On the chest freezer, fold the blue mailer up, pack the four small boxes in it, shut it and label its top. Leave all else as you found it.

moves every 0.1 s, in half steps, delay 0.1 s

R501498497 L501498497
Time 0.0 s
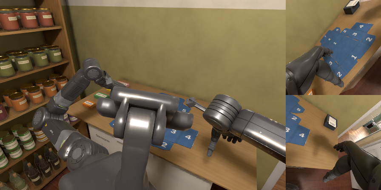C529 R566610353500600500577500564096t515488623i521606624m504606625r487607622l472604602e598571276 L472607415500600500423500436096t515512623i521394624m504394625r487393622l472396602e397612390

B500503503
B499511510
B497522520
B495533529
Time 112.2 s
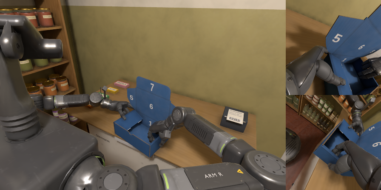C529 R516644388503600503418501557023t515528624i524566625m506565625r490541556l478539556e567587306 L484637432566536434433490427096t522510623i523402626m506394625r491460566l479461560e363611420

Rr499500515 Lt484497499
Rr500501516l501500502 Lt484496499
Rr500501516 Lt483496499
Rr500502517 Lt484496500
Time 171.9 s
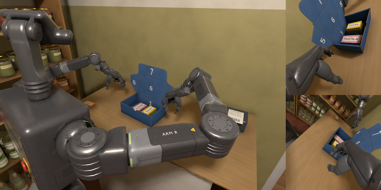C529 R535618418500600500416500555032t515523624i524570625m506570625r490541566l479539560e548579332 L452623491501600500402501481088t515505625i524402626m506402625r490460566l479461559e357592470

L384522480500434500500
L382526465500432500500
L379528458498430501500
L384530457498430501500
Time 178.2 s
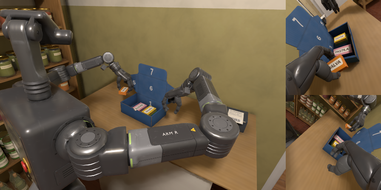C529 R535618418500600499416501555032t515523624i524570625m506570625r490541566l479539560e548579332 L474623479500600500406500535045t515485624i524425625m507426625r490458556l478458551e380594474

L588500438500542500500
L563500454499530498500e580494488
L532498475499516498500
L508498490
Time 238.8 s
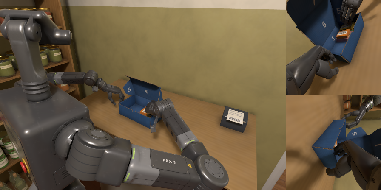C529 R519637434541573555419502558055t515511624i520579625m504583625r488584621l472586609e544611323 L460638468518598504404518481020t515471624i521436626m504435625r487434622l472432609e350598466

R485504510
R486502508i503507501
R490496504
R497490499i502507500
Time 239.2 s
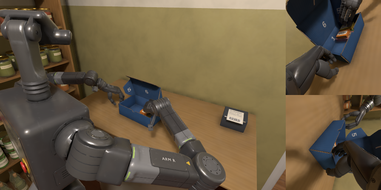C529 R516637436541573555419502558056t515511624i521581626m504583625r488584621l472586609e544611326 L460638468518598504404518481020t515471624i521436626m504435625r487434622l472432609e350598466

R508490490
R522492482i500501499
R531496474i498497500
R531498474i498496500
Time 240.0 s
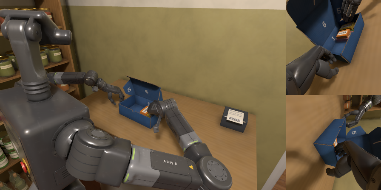C529 R522636432541573554418503558057t515511624i521583625m504583625r488584621l472586609e545609320 L460638468518598504404518481020t515471624i521436626m504435625r487434622l472432609e350598466

hold
hold
R492486491t500503500i500497500m500497500r500497500l500497500 L484488493
R485474483t500509500i500492500m500492500r500492500l500491500 L472478489
R479464478t500512500i500488500m500488500r500488500l500488500 L469468481502498499500
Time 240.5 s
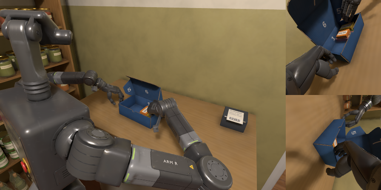C529 R522635432541573554418503558056t515511624i521582625m504582625r488583621l472585609e545609320 L459638468518598504404518481020t515471624i521436626m504435625r487434622l472432609e349597466

R477464479501500502500t500504500i500498500m500499500r500494500l500495500 L479466471500496500500
R483470480501498509500t501514498i500493499m500497499r500495500l500496500 L490462461500494500500e496482500
R488478481499494522500t500501500i500496500m500497500r500497500l500497500 L498458459500492500500
R497490483500490538500t500502500m500496500l500497500 L500458458500492500500
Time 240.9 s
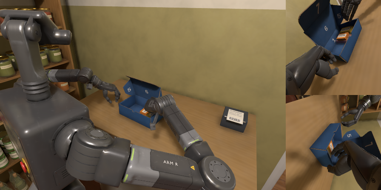C529 R517628427538574555418500557034t515524624i521573625m504575625r488573621l472575609e546607318 L455631462518598505404519478020t515471624i521436626m504435625r487434622l472432609e345594464

R502500485499486550500t500497501i500501500m500499501 L499460461500492500500
R508504486499484559500t501511498i500495499m500499500 L499472472
R509504487500482561500t500500501i500499500m500498500
R507506489500482561500t500504499i500496499
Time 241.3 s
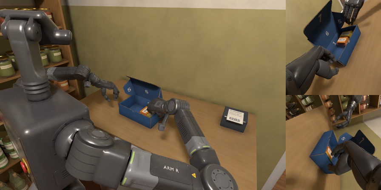C529 R517629425506582557418472549027t516528623i521568625m504571625r488571621l472573609e545608313 L454624456518598506405519474020t515471624i521436626m504435625r487434622l472432609e347592466

R505506490500482561500t499495501i500502500
R503508489499482562500
R504508488499482562500i500503501
R503510489499484559500
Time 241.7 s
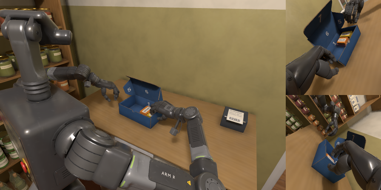C529 R516630422465576555431440540029t515525624i521569625m504570625r488571621l472573609e541617313 L455624456518598506405519474020t515471624i521436626m504435625r487434622l472432609e347592466

R505510492499484555500t500499500e479540527
R502510499500488542500e483532529
R503510508500492526500e483526529
R501510513499496513500e485522528
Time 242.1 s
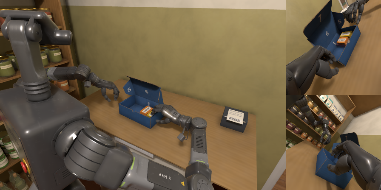C529 R516632421437559550451420534031t515524624i521570625m504570625r488571621l472573609e537625319 L455625456518598506405518474020t515471624i521436626m504435625r487434622l472432609e347592466

R503508517e488516526
R503506512
hold
hold
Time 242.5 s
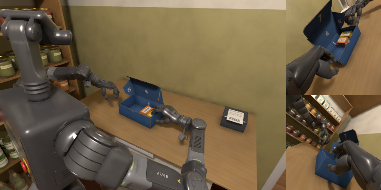C529 R517633424434558549454418535031t515524624i521570625m504570625r488571621l472573609e535629324 L455625456518598505405518474020t515471624i521436626m504435625r487434622l472432609e347592466

hold
Li500499500
Lt500505501i500493501m500497501r500501499
Lt499517503i501481503m500487503r501512492l502505498
Lt500531501i502471501m501474502r502522476l506521487
Lt500534498i503467497m502466500r503524457l508530468
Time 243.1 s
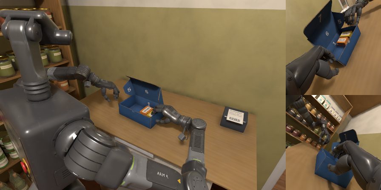C529 R517634424435558549454418535031t515524624i521570625m504570625r488571621l472573609e535629324 L455625456518598506405519474032t515476625i521428627m504431626r487438620l473434609e347592466

Lt501526496i502477496m502473498r502514457l504521458
Lm502483498r501504473l501508467
hold
Lt500502500l500499493
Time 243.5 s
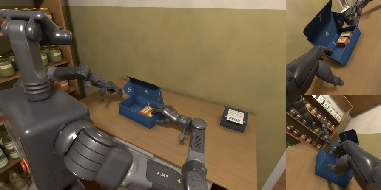C529 R517633424435558549454418535031t515524624i521570625m504570625r488571621l472573609e535629324 L455625456518598506405519474096t515510623i524395624m506397626r490461572l479462567e347592466

Lr500499496
L502498496t500491502i500506501m500502500
R499502498 L513498490500498500500t500485502i500511501m500508500
R500508500 L527500483502496499500t500485501i500514501m500511500
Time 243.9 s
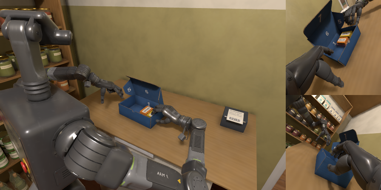C529 R517633424435558549454418535031t515524624i521570625m504570625r488571621l472573609e535629324 L455625456518598506405518474096t515512623i524395624m506394626r490461568l479461560e347592466

R502512499 L543500475502494496500t500489500i500512500m500511500
R502512499 L558502468501492494500t500498500i500504500m500511500
R502512499 L566502466501490494500t500497500i500504500m500504500
R500510500 L569502467501488494500m500505500
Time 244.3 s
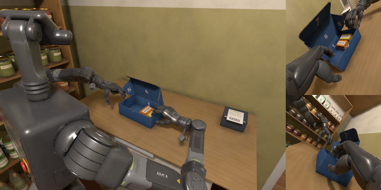C529 R517636424435558549454418534031t515524624i521570625m504570625r488571621l472573609e534630324 L462625452519598507407520470071t515495625i524411626m506408626r490460566l479461560e357596470

R500506500 L568500469503486493500t500496500i500501500m500500499
L570500473503484493500t500488500i500505500m500505499r500499498l500499498e606522507
Ri500498500 L571500477504480495500t499500500i500501500m500501500r500499500l500500499e608516503
L573500480504478495500t500493500i500505500m500506500r500500499l500500499
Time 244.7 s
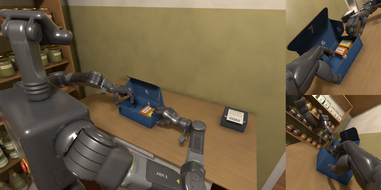C529 R517637424434557549454418534032t515524624i521571626m504571625r488571621l472573609e534630325 L476626446522597510411524462064t515491625i524413626m506412625r490460566l479461559e377602472

L574500482503478493500t500505500i500498500m500500501r500500501l500500501
Ri500497499 L572500483503478493500
Rm499498500 L564498486504478495500m500498500
Rm499497500 L559500489504480495500
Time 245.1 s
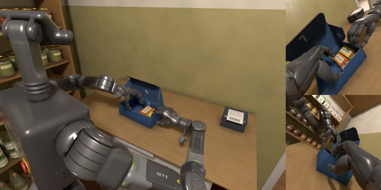C529 R517637424434557549454418534032t515524624i521571626m504571625r488571621l472573609e534630325 L491626443524596515418528450061t515490625i524414626m506414626r490460566l478461559e398605470

Ri499496499 L554500492502480496500
L549502495502482496500
L546500497502482496500
L544500499502484496500e552496477
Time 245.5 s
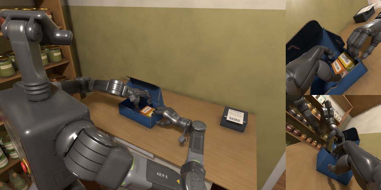C529 R517637424434557549454418534032t515524624i521571625m503571626r488571621l472573609e534630325 L502626441524595520426531440064t515492625i524413626m506413625r490460566l478461560e413607466

Ri500496500m501497499 L542502500503484498500e550494478
L538504500502484499500
L528512499500482500500
Rm500496499 L516518499497482499500
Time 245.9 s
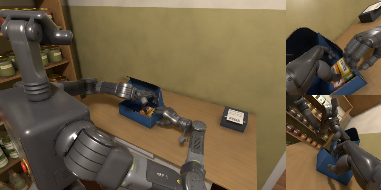C529 R517637424434557549454418534032t515524624i521571626m504571625r488571621l472573609e534630325 L511627441522595524434533433064t515492625i524413626m506413625r490460566l478461560e422607461

Ri500495499 L504528500498482501500
L498528501497484502500
L496520500
hold
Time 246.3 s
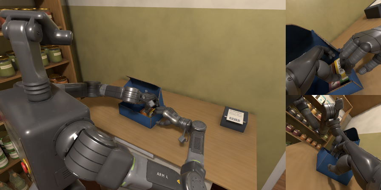C529 R517637424434557549454418534031t515524624i521570626m504570625r488571621l472573609e534630325 L513631441519595525441531425064t515492625i524413626m506413625r490460566l478461560e427609457

hold
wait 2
Ri500495499
L496496500
hold
